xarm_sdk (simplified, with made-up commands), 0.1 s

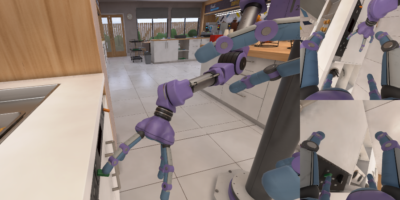R 802 -144 753, 63 18 -76, -11 98 14, 195, tips 0 -110 179, 109 0 179, 0 109 179, -119 1 175. L 725 78 1033, 45 -64 -63, -80 -60 4, 195, tips 0 110 179, 110 0 179, 0 -110 179, -110 0 179. Camera 949 152 1144, -50 -76 -41, -83 56 -4
right.set_servo_cartesian([802.4, -144.5, 752.9, 169.6, 39.9, 179.9])
right.set_gripper_position(850)
right.move_thumb(0.0, -109.9, 178.8)
right.move_index(109.5, 0.0, 179.0)
right.move_middle(0.0, 109.4, 179.0)
right.move_ring(-119.1, 1.0, 175.1)
left.set_servo_cartesian([725.4, 77.8, 1032.6, 176.4, -51.0, -50.4])
left.set_gripper_position(850)
left.move_thumb(0.0, 109.8, 178.8)
left.move_index(109.9, 0.1, 178.8)
left.move_middle(0.1, -109.9, 178.8)
left.move_ring(-109.9, 0.0, 178.8)

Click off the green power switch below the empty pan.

right.set_servo_cartesian([802.1, -145.6, 746.1, 169.8, 38.0, 179.9])
right.move_thumb(0.0, -109.6, 178.9)
right.move_index(109.4, 0.0, 179.0)
right.move_ring(-102.8, -0.9, 181.2)
left.set_servo_cartesian([725.9, 77.9, 1032.2, 176.3, -51.0, -50.4])
